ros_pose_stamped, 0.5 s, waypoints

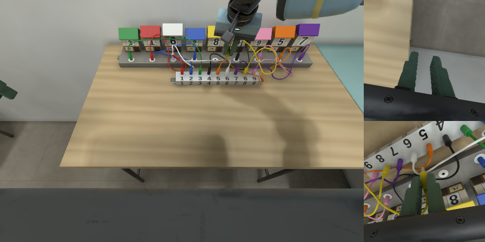R 665 -154 121, 23 -6 -97, 25 97 0, 10. L 432 393 185, 8 0 -100, 8 100 0, 20. Base. Head 0 60. Camera 213 0 444, 50 0 -87, 0 -100 0
right_pose: {position: {x: 0.6649, y: -0.1540, z: 0.1208}, orientation: {x: 0.126, y: 0.985, z: -0.017, w: 0.120}}
right_gripper: {position: 0.0098}
left_pose: {position: {x: 0.4323, y: 0.3929, z: 0.1854}, orientation: {x: 0.039, y: 0.998, z: -0.001, w: 0.039}}
left_gripper: {position: 0.0197}
base: {forward: 0.0000, left: 0.0000, turn_left: 0.000}
head: {pan: 0.001, tilt: 1.052}

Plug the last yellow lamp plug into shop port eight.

right_pose: {position: {x: 0.7112, y: -0.1421, z: 0.1252}, orientation: {x: 0.036, y: 0.959, z: -0.015, w: 0.280}}
right_gripper: {position: 0.0000}
left_pose: {position: {x: 0.4322, y: 0.3928, z: 0.1854}, orientation: {x: 0.039, y: 0.998, z: -0.001, w: 0.039}}
base: {forward: 0.0000, left: -0.0001, turn_left: 0.000}
head: {pan: -0.002, tilt: 1.051}
